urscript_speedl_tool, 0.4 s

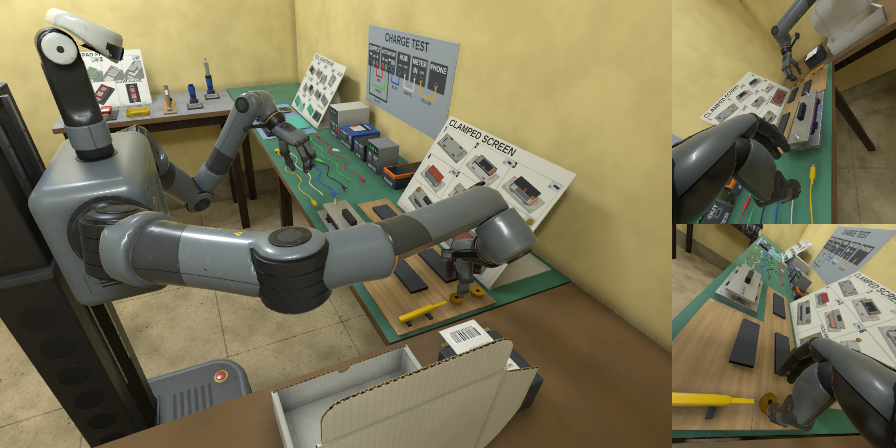R 258 538 600, -1 100 2, 3 -2 100, 40, tips 17 18 123, 26 75 125, 6 75 124, -13 40 66. L -110 478 1047, 22 97 -6, -81 21 54, 40, tips 17 -18 123, 26 -75 125, 6 -75 124, -13 -41 67. Base. Camera 1398, 0 55 84, 100 0 0

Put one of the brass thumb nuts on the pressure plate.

speedl(in_tool([-0.003, -0.025, 0.046, 0.02, 0.02, 0.00]), a=5) # right
rq_move(148) # right
set_thumb([0.000, 0.000, 0.000]) # right
set_index([0.000, 0.000, 0.000]) # right
set_middle([0.000, 0.000, 0.000]) # right
set_ring([0.000, 0.000, 0.000]) # right
speedl(in_tool([0.000, 0.000, 0.000, 0.00, 0.00, 0.00]), a=5) # left
rq_move(148) # left
set_thumb([0.000, 0.000, 0.000]) # left
set_index([0.000, 0.000, 0.000]) # left
set_middle([0.000, 0.000, 0.000]) # left
set_ring([0.000, 0.000, 0.000]) # left
set_base([0.000, 0.000, 0.000])
